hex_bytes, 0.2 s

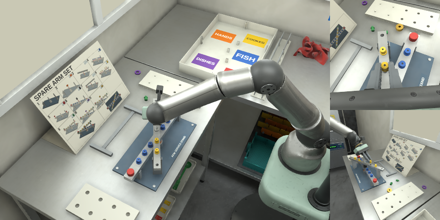R -29 942 865, -3 73 68, 100 2 2, 13. Camera 1089, 0 73 68, 100 0 0

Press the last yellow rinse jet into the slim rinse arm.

7DD7DD7F67DF83A7BFFFF
